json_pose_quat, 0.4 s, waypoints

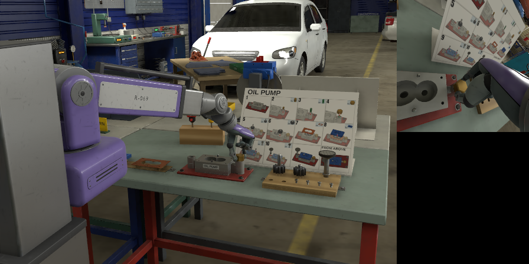R 636 -266 71, 0 1 -100, 78 -62 0, 8, tips 14 27 122, 15 68 123, 7 33 70, -8 29 65, -17 31 57. Base. Camera -775 -639 563, 90 34 -27, 34 -94 -3
{"arm": {"position": [0.636, -0.266, 0.071], "rotation": [0.002, -0.901, -0.434, -0.002], "gripper": 0.008, "thumb": [0.014, 0.027, 0.122], "index": [0.015, 0.068, 0.123], "middle": [0.007, 0.033, 0.070], "ring": [-0.008, 0.029, 0.065], "little": [-0.017, 0.031, 0.057]}, "base": [0.000, 0.000, 0.000]}

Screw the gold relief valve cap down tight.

{"arm": {"position": [0.637, -0.265, 0.072], "rotation": [0.001, -0.974, -0.225, 0.001], "gripper": 0.000, "thumb": [0.018, 0.044, 0.117], "index": [0.018, 0.052, 0.120], "middle": [0.007, 0.033, 0.069], "ring": [-0.008, 0.029, 0.063], "little": [-0.016, 0.031, 0.058]}}
